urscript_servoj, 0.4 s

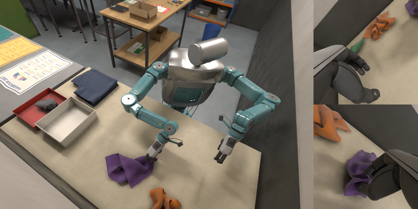R joints 95 38 -80 99 38 -106 100, 630 -266 846, 9 -10 -99, 65 -75 13, 4, tips 16 40 122, 21 58 125, 4 60 124. L joints 113 28 -82 89 76 -70 35, 635 71 953, 0 0 -100, -88 47 0, 46, tips 15 -17 124, 21 -77 125, 4 -77 125. Torso joints 156. Base. Camera 900 -304 1684, -61 6 -79, 1 100 7
servoj([1.6588, 0.6672, -1.3944, 1.7307, 0.6676, -1.8532, 1.7532]) # right
rq_move(244) # right
set_thumb([0.016, 0.040, 0.122]) # right
set_index([0.021, 0.058, 0.125]) # right
set_middle([0.004, 0.060, 0.124]) # right
servoj([1.9796, 0.4958, -1.4375, 1.5519, 1.3187, -1.2290, 0.6176]) # left
rq_move(134) # left
set_thumb([0.015, -0.017, 0.124]) # left
set_index([0.021, -0.077, 0.125]) # left
set_middle([0.004, -0.077, 0.125]) # left
set_torso([0.156])
set_base([0.000, 0.000, 0.0000])

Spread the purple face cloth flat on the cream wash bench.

servoj([1.6603, 0.6705, -1.3959, 1.7510, 0.6624, -1.8628, 1.7580]) # right
rq_move(255) # right
set_thumb([0.018, 0.053, 0.117]) # right
set_index([0.020, 0.049, 0.121]) # right
set_middle([0.004, 0.055, 0.122]) # right
rq_move(135) # left
set_middle([0.004, -0.078, 0.125]) # left
